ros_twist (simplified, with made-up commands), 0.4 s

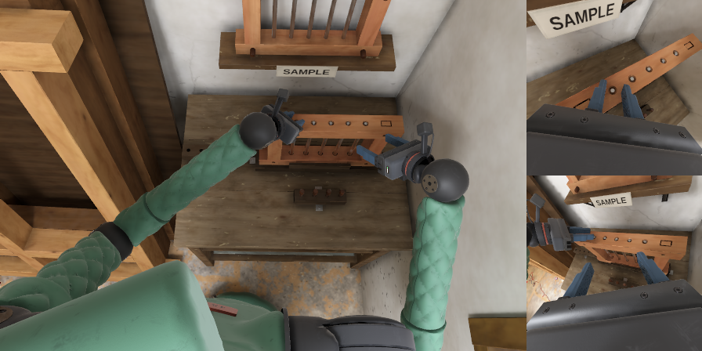R 549 -390 421, 66 44 -61, 45 -88 -15, 78. L 674 -203 319, 54 -49 -68, -67 -75 1, 28. Base. Camera 141 -118 1271, 35 0 -94, 2 -100 0

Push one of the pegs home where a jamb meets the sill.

right_twist: {linear: {x: 0.000, y: 0.000, z: 0.000}, angular: {x: 0.00, y: 0.00, z: 0.00}}
right_gripper: {position: 0.078}
left_twist: {linear: {x: -0.110, y: 0.011, z: -0.006}, angular: {x: -0.03, y: 0.04, z: -0.47}}
left_gripper: {position: 0.036}
cmd_vel: {linear: {x: 0.000, y: 0.000}, angular: {z: 0.000}}
